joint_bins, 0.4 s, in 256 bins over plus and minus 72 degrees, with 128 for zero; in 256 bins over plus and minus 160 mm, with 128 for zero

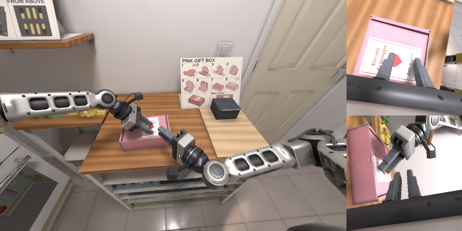R joints 52 47 -100 133 130 57 -171, 391 -21 149, 81 58 -1, 1 0 100, 13. L joints 92 33 -111 89 125 -41 -54, 480 28 85, 0 -62 -78, -100 0 0, 40. Torso joints 448. Base. Head -10 42. Camera 121 -14 468, 73 -13 -67, -17 -98 0

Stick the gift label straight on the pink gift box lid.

130 130 129 132 131 128 126 123 133 131 128 131 129 125 130 93 127 128 128 128 128 128
